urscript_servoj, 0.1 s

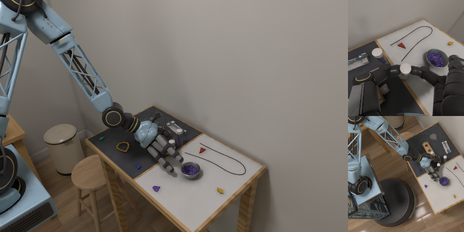R joints -37 39 -39 137 -147 29 -73, 654 -125 58, 60 -51 -62, -64 -77 1, 16, tips 0 -23 157, 30 111 168, 0 17 159, -30 111 168. Torso joints 481. Base. Camera 93 -757 766, 56 62 -55, 72 -70 -5
servoj([-0.6379, 0.6746, -0.6801, 2.3980, -2.5629, 0.4983, -1.2758])
rq_move(228)
set_thumb([0.000, -0.023, 0.157])
set_index([0.030, 0.111, 0.168])
set_middle([0.000, 0.017, 0.159])
set_ring([-0.030, 0.111, 0.168])
set_torso([0.481])
set_base([0.000, 0.000, 0.0000])

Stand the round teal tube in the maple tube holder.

servoj([-0.6413, 0.6708, -0.6842, 2.3984, -2.5610, 0.4948, -1.2796])
rq_move(253)
set_thumb([0.000, -0.015, 0.154])
set_index([0.030, 0.104, 0.172])
set_middle([0.000, 0.006, 0.154])
set_ring([-0.030, 0.104, 0.173])
